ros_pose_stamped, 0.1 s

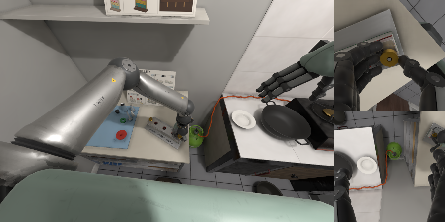R 409 -345 1360, 0 0 -100, 0 100 0, 126, tips 0 -75 145, 23 74 147, 0 74 147, -23 74 147. L 449 -49 906, 0 0 -100, -79 -61 0, 28, tips 0 23 146, 23 -19 146, 0 -23 147, -23 -18 146. Base. Camera 128 4 1604, 60 6 -80, 10 -99 0
right_pose: {position: {x: 0.4088, y: -0.3449, z: 1.3599}, orientation: {x: 0.000, y: -1.000, z: -0.001, w: 0.001}}
right_gripper: {position: 0.1261}
right_thumb: {thumb_x: 0.0000, thumb_y: -0.0753, thumb_z: 0.1451}
right_index: {index_x: 0.0230, index_y: 0.0737, index_z: 0.1467}
right_middle: {middle_x: 0.0000, middle_y: 0.0737, middle_z: 0.1467}
right_ring: {ring_x: -0.0230, ring_y: 0.0737, ring_z: 0.1467}
left_pose: {position: {x: 0.4489, y: -0.0485, z: 0.9058}, orientation: {x: -0.897, y: 0.441, z: 0.003, w: 0.000}}
left_gripper: {position: 0.0280}
left_thumb: {thumb_x: 0.0000, thumb_y: 0.0232, thumb_z: 0.1458}
left_index: {index_x: 0.0230, index_y: -0.0187, index_z: 0.1457}
left_middle: {middle_x: 0.0000, middle_y: -0.0226, middle_z: 0.1472}
left_ring: {ring_x: -0.0230, ring_y: -0.0180, ring_z: 0.1458}
base: {forward: 0.0000, left: 0.0000, turn_left: 0.000}

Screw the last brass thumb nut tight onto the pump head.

right_pose: {position: {x: 0.4094, y: -0.3439, z: 1.3601}, orientation: {x: 0.000, y: -1.000, z: 0.000, w: 0.001}}
right_index: {index_x: 0.0230, index_y: 0.0736, index_z: 0.1468}
right_middle: {middle_x: 0.0000, middle_y: 0.0736, middle_z: 0.1468}
right_ring: {ring_x: -0.0230, ring_y: 0.0736, ring_z: 0.1468}
left_pose: {position: {x: 0.4498, y: -0.0492, z: 0.9047}, orientation: {x: -0.981, y: 0.196, z: 0.002, w: 0.001}}
left_gripper: {position: 0.0320}
left_thumb: {thumb_x: 0.0000, thumb_y: 0.0257, thumb_z: 0.1458}
left_index: {index_x: 0.0230, index_y: -0.0218, index_z: 0.1457}
left_middle: {middle_x: 0.0000, middle_y: -0.0256, middle_z: 0.1472}
left_ring: {ring_x: -0.0230, ring_y: -0.0210, ring_z: 0.1458}
